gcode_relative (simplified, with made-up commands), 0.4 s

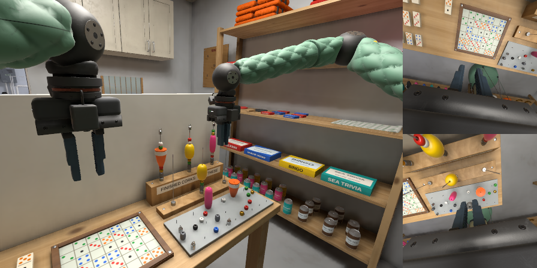R 665 5 219, 0 0 -100, 5 -100 0, 13. L 568 411 256, 0 0 -100, 5 -100 0, 24. Camera 215 438 401, 77 -58 -25, -60 -80 3

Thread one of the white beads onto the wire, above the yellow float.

T1 G91 G1 X34.1 Y40.1 Z12.8 A0.0 B0.0 C0.0 S0.0
T2 G91 G1 X0.0 Y0.2 Z0.0
